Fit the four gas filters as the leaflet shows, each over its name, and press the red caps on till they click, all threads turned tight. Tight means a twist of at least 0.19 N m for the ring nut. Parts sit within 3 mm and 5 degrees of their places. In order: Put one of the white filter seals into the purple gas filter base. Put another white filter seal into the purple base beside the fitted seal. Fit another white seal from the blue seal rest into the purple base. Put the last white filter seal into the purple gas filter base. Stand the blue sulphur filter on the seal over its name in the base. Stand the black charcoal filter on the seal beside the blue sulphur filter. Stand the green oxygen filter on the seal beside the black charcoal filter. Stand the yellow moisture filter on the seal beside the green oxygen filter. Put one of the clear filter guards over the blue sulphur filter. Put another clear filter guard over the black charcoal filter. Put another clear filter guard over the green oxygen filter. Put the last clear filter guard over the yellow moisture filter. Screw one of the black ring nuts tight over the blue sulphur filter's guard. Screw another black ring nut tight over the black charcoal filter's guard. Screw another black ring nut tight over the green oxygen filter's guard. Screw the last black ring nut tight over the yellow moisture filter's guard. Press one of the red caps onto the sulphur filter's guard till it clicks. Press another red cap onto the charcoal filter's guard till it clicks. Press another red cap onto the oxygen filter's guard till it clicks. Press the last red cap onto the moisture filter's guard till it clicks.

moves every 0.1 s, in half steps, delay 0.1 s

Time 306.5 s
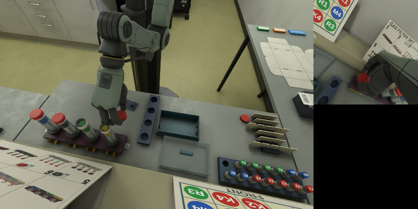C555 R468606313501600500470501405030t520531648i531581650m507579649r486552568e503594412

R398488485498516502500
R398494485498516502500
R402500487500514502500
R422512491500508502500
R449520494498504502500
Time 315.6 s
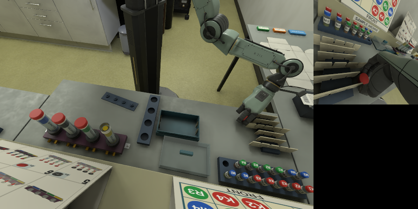C555 R613652338500600500422500437036t519526649i531582650m508581650r487549580e567584414

Rt502527493i498488496m500489495r500500497
Rt505544484i497481493m499483491r500500496
Rt505547481i497479492m499480491
R498504500500500500500t506547481i497477492m499479491r500500497
R498500500r500500497
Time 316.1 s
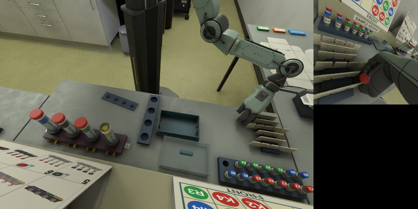C555 R613652338500600500422500437031t519529648i531580650m508579649r487549576e567584414

R496480500r500500497
R496454496500498500500r500501497
R489426491r500501497
R480408484500496500500
R471402477500494500500r500501497
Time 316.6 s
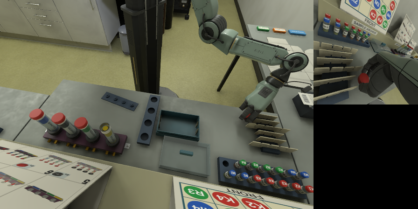C555 R611642337500600500423500436031t519529648i532580650m508579649r487549572e565585415

R460406470500494502500
R450412465500494502500
R441418460500494502500r500501498
R435424459500494500500
R429430458500494500500
